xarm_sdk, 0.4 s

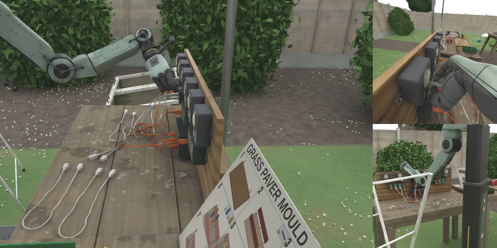R 684 -355 216, 38 -38 -84, -62 -78 7, 2, tips 22 40 129, 25 68 131, 8 54 76, -13 52 67. Base. Camera -85 -1376 613, 58 72 -38, 79 -62 3
arm.set_servo_cartesian([684.4, -354.6, 216.4, 175.3, -32.4, -35.9])
arm.set_gripper_position(16)
arm.move_thumb(22.3, 40.1, 128.5)
arm.move_index(24.9, 68.4, 131.5)
arm.move_middle(8.2, 54.2, 75.5)
arm.move_ring(-13.5, 51.7, 67.3)
base.move(0.0, 0.0, 0.0)

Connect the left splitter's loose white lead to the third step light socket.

arm.set_servo_cartesian([683.3, -352.7, 215.3, 175.6, -31.8, -36.1])
arm.set_gripper_position(0)
arm.move_thumb(27.0, 64.8, 114.3)
arm.move_index(29.7, 44.4, 115.1)
arm.move_middle(8.2, 54.5, 75.4)
arm.move_ring(-13.5, 51.6, 67.4)
